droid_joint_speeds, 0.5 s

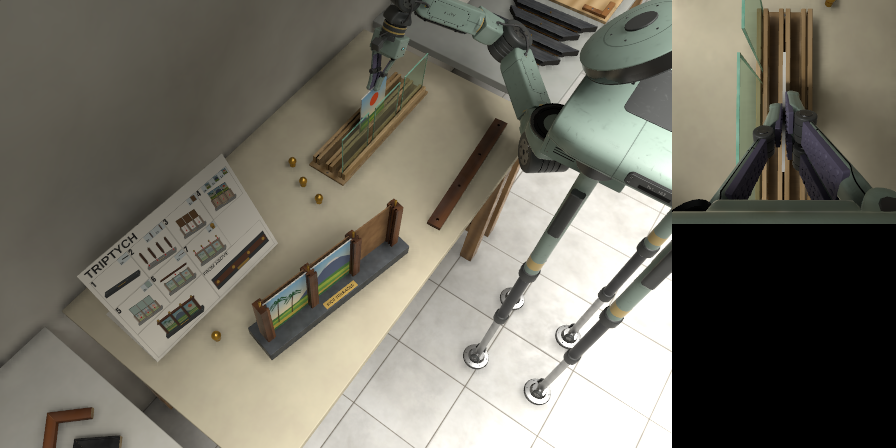R joints 51 94 -60 96 -64 98 -35, 708 62 178, 0 45 -89, 100 -1 0, 2. Torso joints 608. Base. Camera 89 1081 1360, 31 -42 -85, -80 -59 0

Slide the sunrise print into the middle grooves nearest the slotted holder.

[-0.06, 0.33, 0.08, -0.31, 0.25, 0.11, -0.04, 1.00, 0.000, 0.000, 0.000, 0.000]
